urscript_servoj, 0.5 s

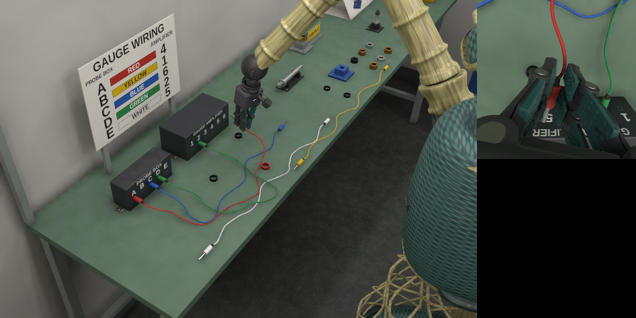R joints 148 19 1 110 -32 -30 54, 726 -347 110, 17 -2 -99, 61 79 9, 12. Torso joints 589. Base. Camera 454 1111 1226, 15 -74 -65, -98 -19 0
servoj([2.5892, 0.3289, 0.0106, 1.9283, -0.5667, -0.5315, 0.9485])
rq_move(227)
set_torso([0.589])
set_base([0.000, 0.000, 0.0000])

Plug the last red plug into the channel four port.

servoj([2.4303, 0.3884, 0.1411, 1.7639, -0.6211, -0.7129, 0.7257])
rq_move(255)
set_base([0.000, 0.000, -0.0004])
